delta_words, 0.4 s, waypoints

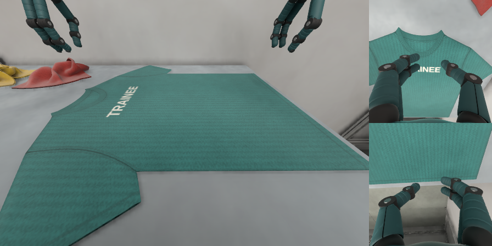R 279 50 399, -1 100 2, -1 -2 100, 42, tips 0 -30 145, 12 28 146, -12 29 146. L -312 49 394, 1 100 2, -1 -2 100, 43, tips 0 30 145, 12 -29 147, -12 -30 147. Base. Head 0 40. Camera 358, 0 65 76, 100 0 0

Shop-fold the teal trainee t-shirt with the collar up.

R down 87 tipaway 1 close 1t500500499i500500500m500500500 L left 2 down 87 tipaway 1 close 1t500500500i500500500m500500500 B500500500
